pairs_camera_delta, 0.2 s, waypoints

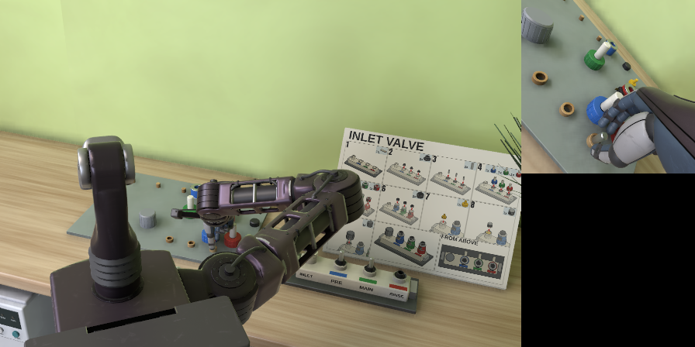R -110 156 1375, -5 86 51, 8 -50 86, 20, tips 13 23 105, 20 56 105, 5 56 105, -8 34 55, -18 32 50. Base. Camera 877, 5 -86 -51

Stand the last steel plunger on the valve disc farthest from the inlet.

position x=+0 y=+1 z=+0 rotation rx=+0.0 ry=+0.2 rz=+0.1 grip=-1 thumb thumb_x=+0 thumb_y=+1 thumb_z=+0 index index_x=+0 index_y=-1 index_z=+0 middle middle_x=+0 middle_y=+0 middle_z=+1 little little_x=+0 little_y=+0 little_z=+0 | base forward=+0 left=+0 turn_left=+0.0
